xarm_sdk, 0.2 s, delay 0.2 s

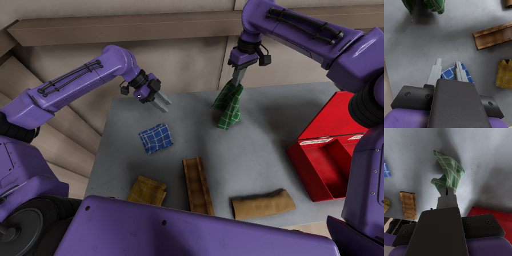R 599 -95 256, 1 0 -100, 65 -76 0, 2. L 479 172 197, 0 -55 -84, -99 12 -8, 30. Base. Head 9 56. Camera 121 11 601, 55 8 -83, 15 -99 0
right.set_servo_cartesian([599.4, -94.8, 255.7, 179.8, -0.3, 40.4])
right.set_gripper_position(22)
left.set_servo_cartesian([479.4, 171.7, 196.9, -174.7, -32.8, -99.6])
left.set_gripper_position(267)
base.move(0.0, 0.0, 0.0)
head.move(8.7, 56.0)

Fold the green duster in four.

right.set_servo_cartesian([566.9, -72.5, 318.2, 180.2, 0.0, 55.8])
right.set_gripper_position(16)
left.set_servo_cartesian([486.9, 156.6, 203.6, -173.9, -48.5, -98.0])
head.move(8.7, 55.9)
